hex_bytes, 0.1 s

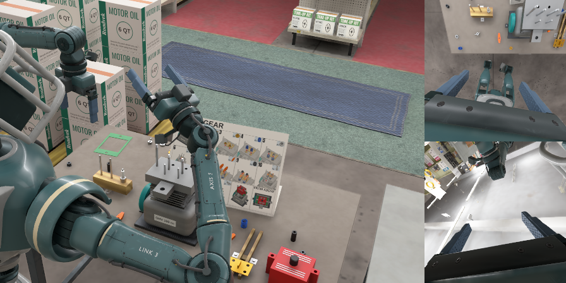R -118 491 1056, -60 -46 65, -64 -21 -74, 110. L -341 686 1204, 0 100 0, 81 0 -59, 110. Base. Camera 1165, 3 54 84, 100 -5 0

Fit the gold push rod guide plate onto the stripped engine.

8EE8EF86B6938FB5EF000800800800800800800000800800800
